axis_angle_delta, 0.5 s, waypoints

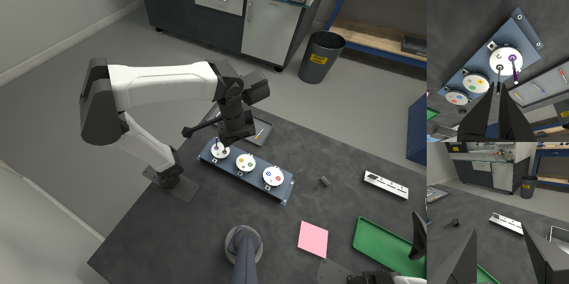R 283 -368 128, 80 53 -27, 58 -80 14, 75. L 220 178 112, 14 -20 -97, 82 57 0, 14. Camera -99 36 633, 48 28 -83, 51 -86 0

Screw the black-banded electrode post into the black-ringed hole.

right rotation: -0.43 0.20 -0.88 0.1
left position: -0.1 -0.1 0.0; rotation: 0.01 -0.01 1.00 59.7
